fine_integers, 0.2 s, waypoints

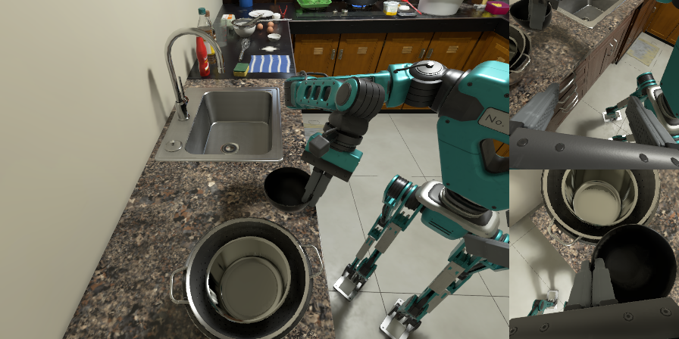R 472 -227 217, 42 0 -91, 25 -96 12, 6. L 367 36 280, -20 -75 -63, -96 29 -4, 94. Camera 773 -52 639, -46 -53 -71, -74 68 -3
47207,-22712,21712,29767,4143,6603,597,36674,3602,27952,13828,-19024,7116,9400

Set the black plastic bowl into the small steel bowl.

51803,-21551,22710,29757,4135,6669,546,36681,3598,28007,13821,-19026,7120,9400
